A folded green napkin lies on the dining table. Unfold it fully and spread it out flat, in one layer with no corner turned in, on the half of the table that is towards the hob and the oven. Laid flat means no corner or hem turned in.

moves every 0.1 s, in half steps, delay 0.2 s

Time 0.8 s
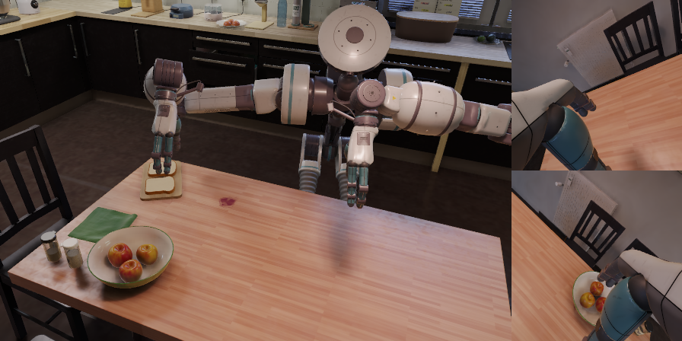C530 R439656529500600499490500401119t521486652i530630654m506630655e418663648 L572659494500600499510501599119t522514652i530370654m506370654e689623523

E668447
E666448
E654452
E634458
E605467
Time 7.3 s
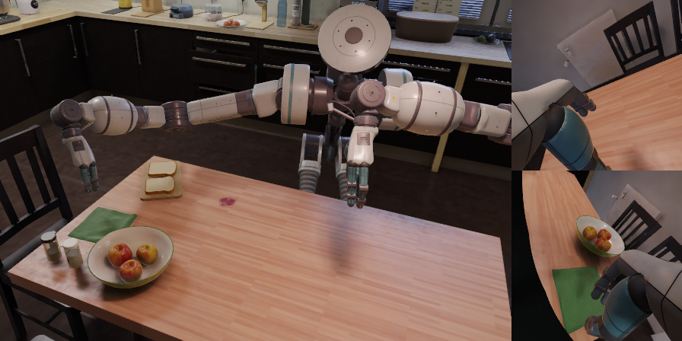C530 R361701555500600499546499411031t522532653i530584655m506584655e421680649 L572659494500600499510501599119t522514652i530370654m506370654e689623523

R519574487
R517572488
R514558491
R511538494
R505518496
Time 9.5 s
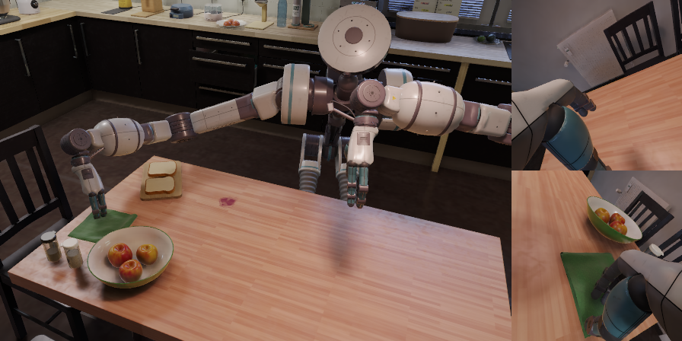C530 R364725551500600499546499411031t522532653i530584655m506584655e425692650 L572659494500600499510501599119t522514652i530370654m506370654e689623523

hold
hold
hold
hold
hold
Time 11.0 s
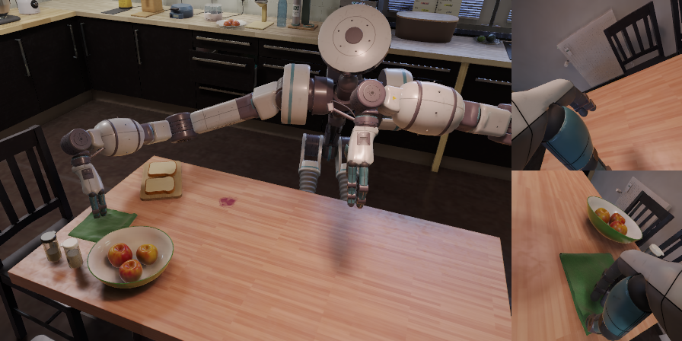C530 R364725551500600499546499411022t521536653i530579655m506579655e425692650 L572659494500600499510501599119t522514652i530370654m506370654e689623523

Rt500505500i500494500m500494500
Rt500505500i500494500m500494500
Rt500506500i500493500m500494500
Rt500506500i500493500m500494500
R500502500t500506499i500493499m500494499
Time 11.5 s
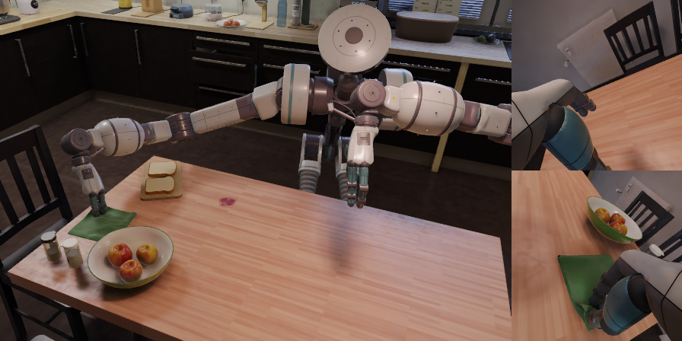C530 R364725551500600499546499411005t521544654i530569655m506569655e425692650 L572659494500600499510501599119t522514652i530370654m506370654e689623523

Rt501507499i500493498m500494499
R500504500i500495499m500495500
Rt501508498i500494498m500498499
Rt503524491i499483493m501493496
Rt505538483i498474488m501488493
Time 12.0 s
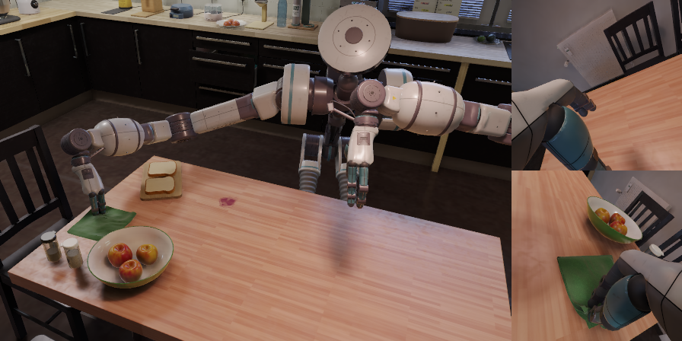C530 R364725551500600499546499411000t521547654i530565656m506563655e425692650 L572659494500600499510501599119t522514652i530370654m506370654e689623523

Rt506543479i498472486m501487493
hold
hold
hold
R499492498
R501480496
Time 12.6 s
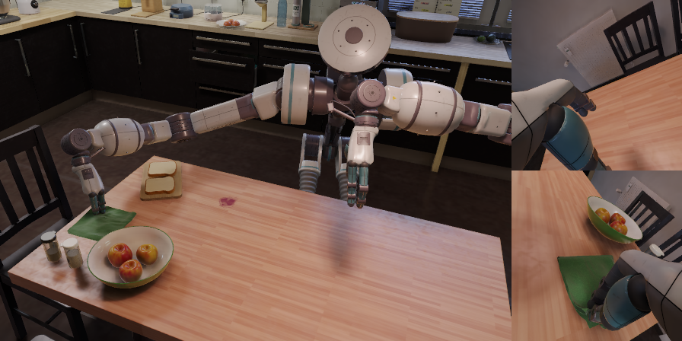C530 R364725552500600499546499411000t521548654i530563655m507561654e425692650 L572659494500600499510501599119t522514652i530370654m506370654e689623523

R502460493
R504446492
R504438492
R504440492
R504454494
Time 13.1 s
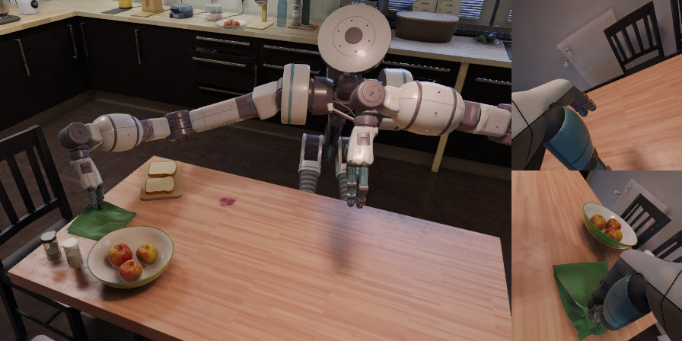C530 R365717550500600499546499411000t521548654i530563655m507561654e424689649 L572659494500600499510501599119t522514652i530370654m506370654e689623523

R503466495
R501484497
hold
hold
hold
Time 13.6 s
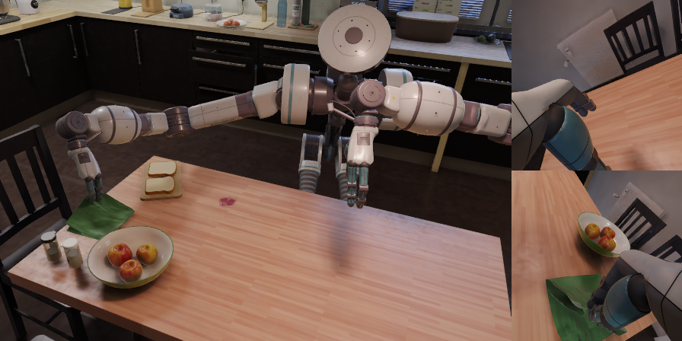C530 R366708549500600499546499411000t521548654i530563655m507561654e422684648 L572659494500600499510501599119t522514652i530370654m506370654e689623523

R500492500 Lt500499500i500501500m500502500
R502480499 L500500500501500502500t500495501i500505501m500505500
R504466499498500501500 L502500499499498504500t500492501i500508501m500508500
R504456499497500499500 L504500499500498506500t500490501i500509501m500510500
R504442499495500497500 L503500497499498509500t500490500i500510500m500511500
R505428496495500497500 L501500497499498511500t500490500i500510500m500511500
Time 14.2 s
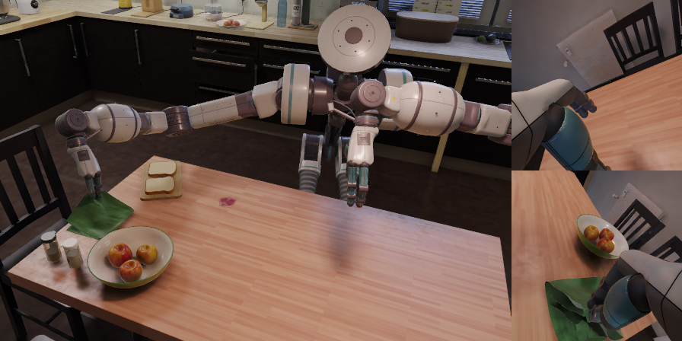C530 R366703549500600499546499411000t521548654i530563655m507561654e422682648 L572659494498600499509501600110t522507653i530378655m506376654e691624523

R507416496495500497500 L501502497499498511500t499490500i500510500m500511500
R509406495494500496500 L503502497499496511500t499489500i500510500m500511500
R511394494492500496500 L503502497500496513500t500489500i500511500m500511500
R515390493492500496500 L503502497499496515500t500489500i500510500m500511500
R518384492491502497500e489444499 L503502497499496515500t500490500i500510500m500511500
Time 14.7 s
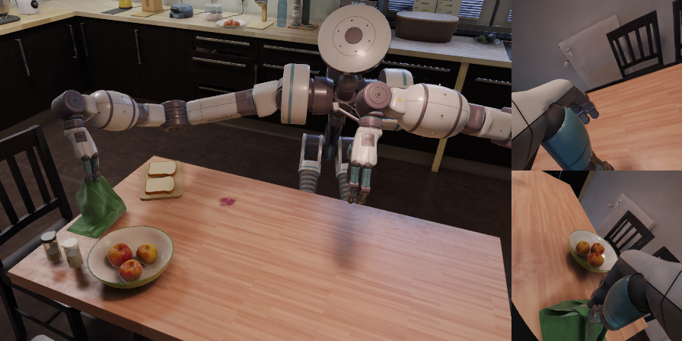C530 R368683548503600494546493411000t521548654i530563655m507561654e420674646 L573659493490599498507502600076t521490653i530394655m506394654e695628524

R522386489490502495500 L504502494499496515500t500491500i500510500m500511500
R523388488492500494500 L504502494499496515500t500491500i500506500m500505500
R527390487492500494500 L503504497499496517500t500493500i500506500m500505500
R532390483492500496500 L503504497499496517500t500498500
R536392482491500497500 L505502496499496515500t500501500i500502500m500501500
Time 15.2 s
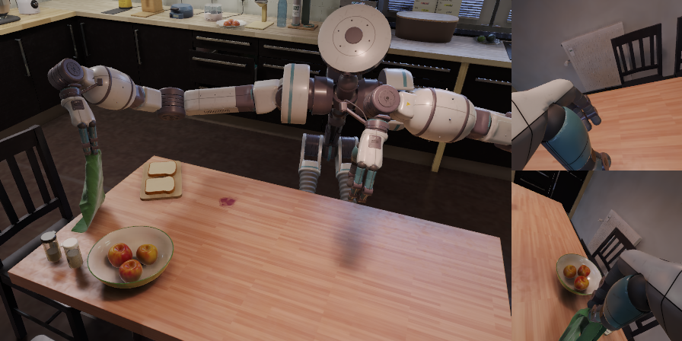C530 R373654545507599487545485412000t521548654i530563655m507561654e417658646 L573659492477597497503504600047t521476653i530408655m506409654e700633526

R541394478490500495500 L504502494499496515500t501494499i500506499m500502499e525512513
R549400476490500495500 L503502497499496515500t500499500i500501500m500501500
R558408471490500495500 L503504497499494517500t500497500i500502500
R569416465490500495500 L503502497499494517500t500501500i500498500
R579430458492502496500 L504504494499496517500
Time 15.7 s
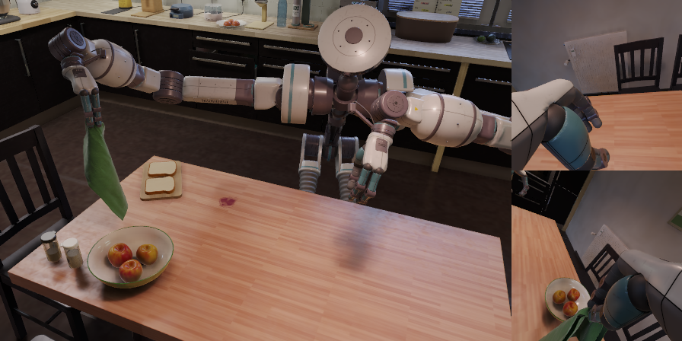C530 R384628540510597480544477413000t521548654i530562655m507560654e417641646 L573660491464593495499505600039t522472653i530414655m506412654e706637529

R588442455495504497500 L504502494499496517500t500501500i500498500
R595456450496506499500 L503504495499496517500
R599470449497506499500 L503504497499496517500
R600480446497506499500 L503504495499496515500
R600486446 L503504497499496515500
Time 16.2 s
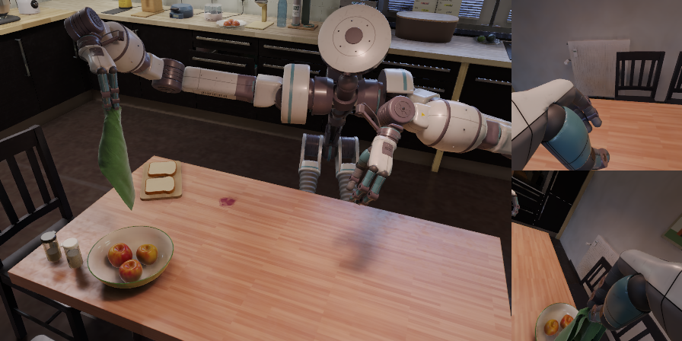C530 R405612529511596475541473413000t521548654i530562655m507560654e418632647 L573660490451587493494505600040t521472653i530412655m506412654e711644532

R602486446496504499500 L503504497499496515500
R603486448495504497500 L503504497499496515500
R605486447495506497500 L503502495499494515500
R603488448 L503504495499496515500
R604490445497504499500 L503504497499496515500e519516515
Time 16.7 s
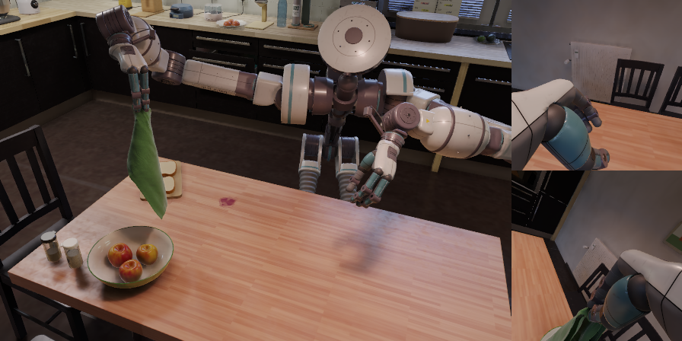C530 R431608515511596474538471412000t521548654i530562655m507560654e420622646 L574661489440579490490505599040t521472653i530412655m506412654e715649535

R604492445497506499500e515446481 L503504497499496517500
R604494445496506499500 L503502497499496517500
R602494446496506499500 L501504497499496515500
R602496446 L503504495499496515500
R605496447497504499500 L503504495499496515500
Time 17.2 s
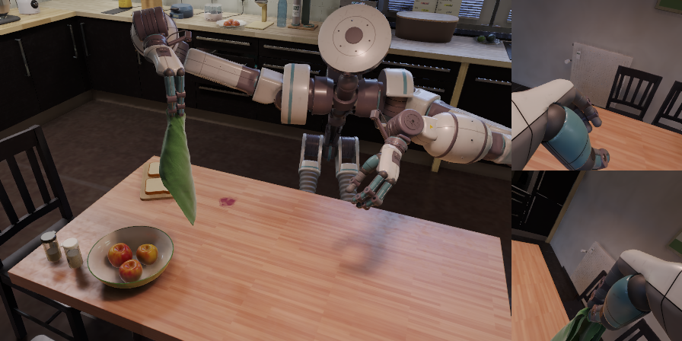C530 R457606502510595472534470411000t521548654i530562655m507560654e425606640 L574661488430570487486504599040t521472653i530412655m506412654e719654538

R605498447496504499500 L505504496501496515500
R604498445496506499500 L501504497499496515500
R602500446496506499500 L501504497499496515500
R604502445 L501504497499496515500
R604502445497504499500 L503504495499496515500
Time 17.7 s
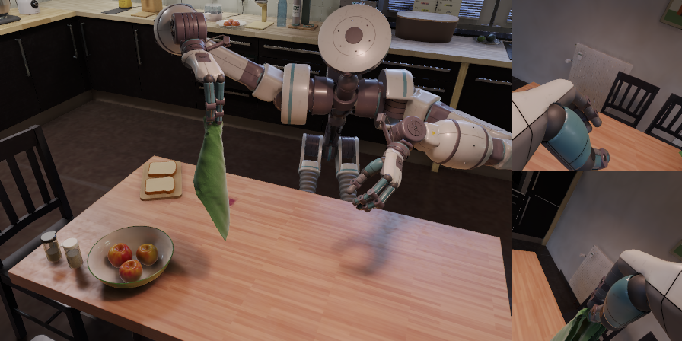C530 R481605489509595471530469410000t521548654i530563655m507560654e432590633 L574661487423562484482503598040t521472653i530412655m506412654e721659540

R602500446496506499500e564424452 L503504495499496517500
R597500450e569426452 L503506495501496515500
R592498453496504499500 L503504497500496513500
R579500458497504499500e557454454 L501502497497496511500
R567500461497504499500e535478453 L499502498499496511500e504514507
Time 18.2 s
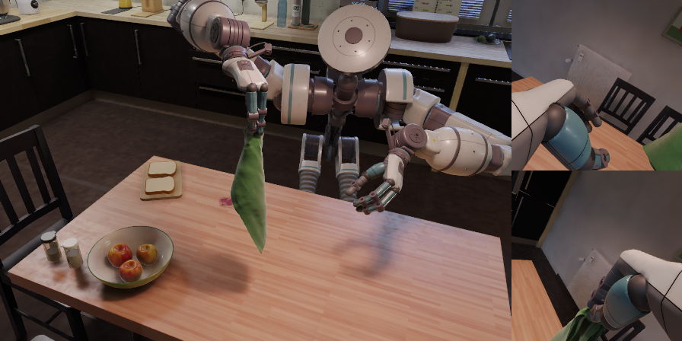C530 R509605475508595469526468409000t521548654i530563655m507560654e450568618 L574662486416551481478501598040t521472653i530412655m506412654e723666544

R555502468e517498455 L499502498499498509500
R546500474497502499500e510504461 L497500499498498507500
R534500483497502499500e505508471 L500504500500498506500
R525498488e503506478
R513498494e501504489
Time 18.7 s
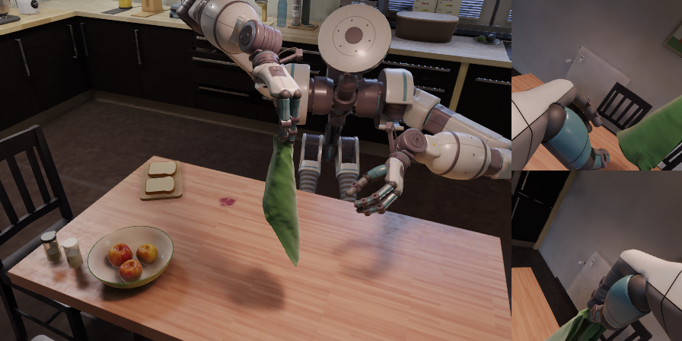C530 R523605467508594468523467409000t521548654i530563655m507560654e456566608 L574662485413544478476501597040t521472653i530412655m506412654e724669545

hold
hold
hold
hold
hold
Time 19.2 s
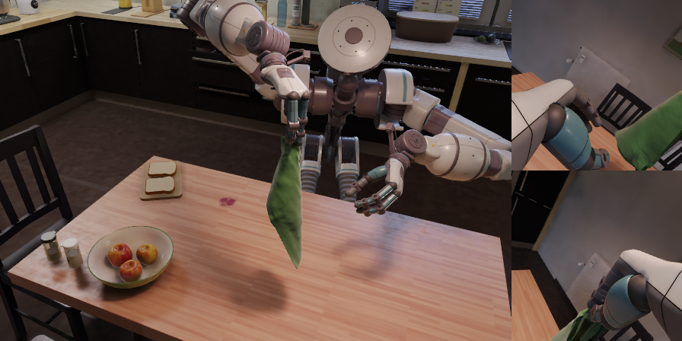C530 R527605465508594467523466409000t521548654i530563655m507560654e457567606 L574662485412543478476500597040t521472653i530412655m506412654e724670545

hold
R500500500
hold
hold
hold
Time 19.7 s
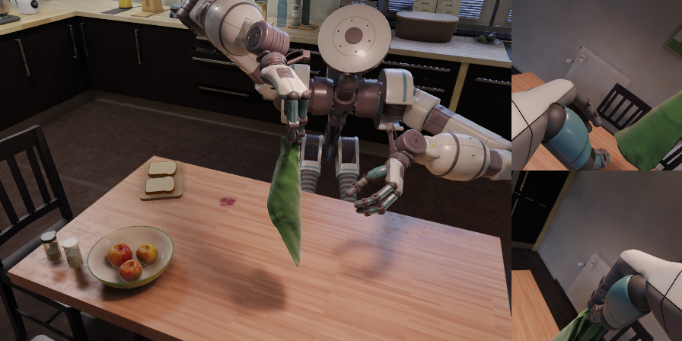C530 R527605466508594467523466409000t521548654i530563655m507560654e457567606 L574662485412543478476500597040t521472653i530412655m506412654e724670545

hold
hold
hold
hold
hold
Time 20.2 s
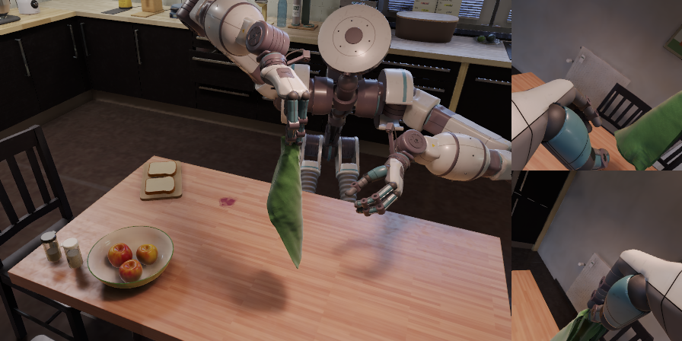C530 R527605466508594467523466409000t521548654i530563655m507560654e457567606 L574662485412543478476500597040t521472653i530412655m506412654e724670545

hold
hold
hold
hold
hold
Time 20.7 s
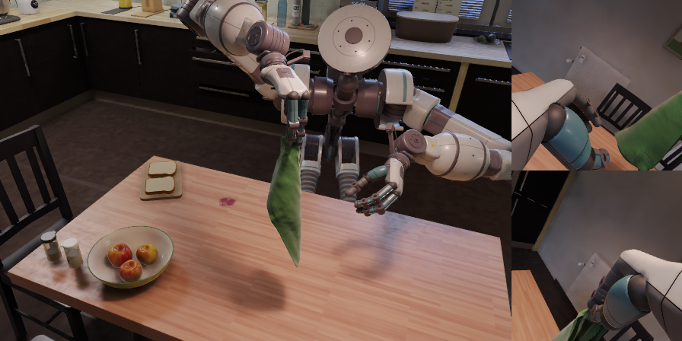C530 R527605466508594467523466409000t521548654i530563655m507560654e457567606 L574662485412543478476500597040t521472653i530412655m506412654e724670545

hold
hold
hold
hold
hold
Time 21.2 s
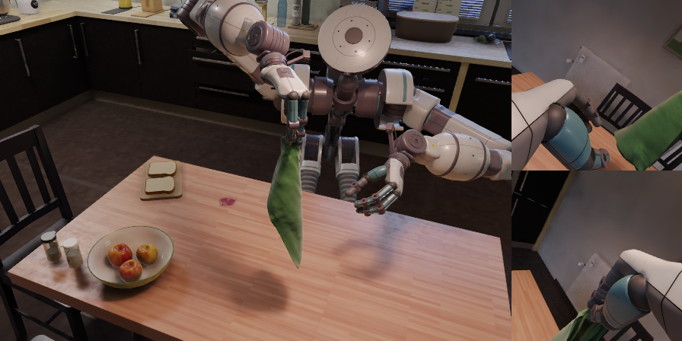C530 R527605466508594467523466409000t521548654i530563655m507560654e457567606 L574662485412543478476500597040t521472653i530412655m506412654e724670545

hold
hold
hold
hold
hold
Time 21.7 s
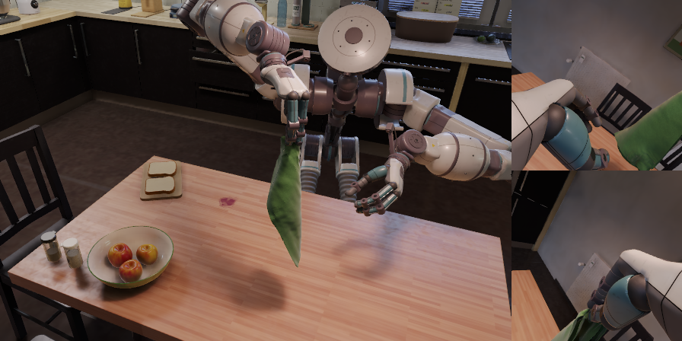C530 R527605466508594467523466409000t521548654i530563655m507560654e457567606 L574662485412543478476500597040t521472653i530412655m506412654e724670545

hold
hold
hold
hold
hold
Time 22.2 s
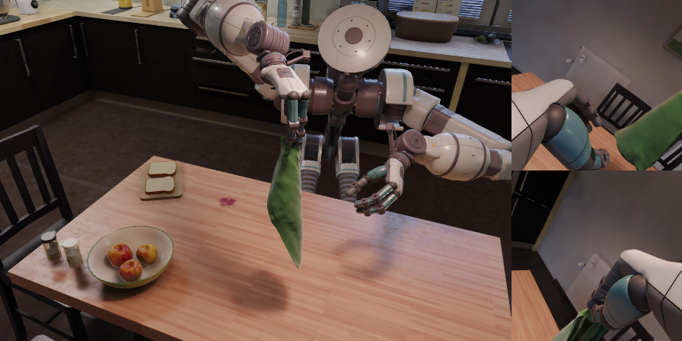C530 R527605466508594467523466409000t521548654i530563655m507560654e457567606 L574662485412543478476500597040t521472653i530412655m506412654e724670545

hold
hold
hold
hold
hold
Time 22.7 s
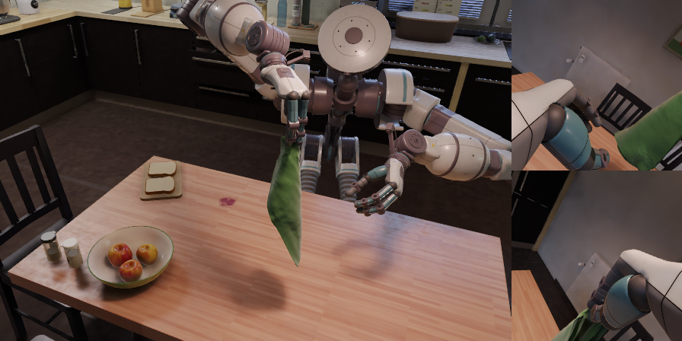C530 R527605466508594467523466409000t521548654i530563655m507560654e457567606 L574662485412543478476500597040t521472653i530412655m506412654e724670545

hold
hold
hold
hold
hold
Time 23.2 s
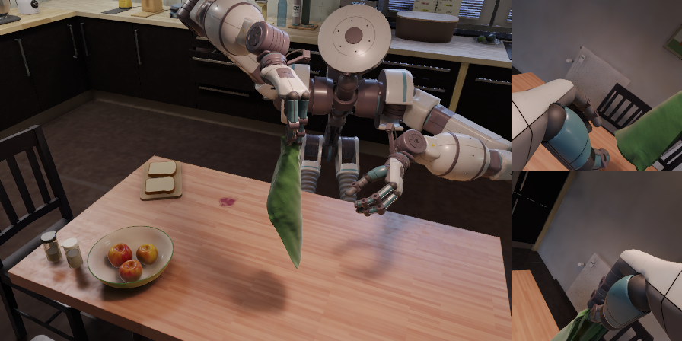C530 R527605466508594467523466409000t521548654i530563655m507560654e457567606 L574662485412543478476500597040t521472653i530412655m506412654e724670545

hold
hold
hold
hold
hold
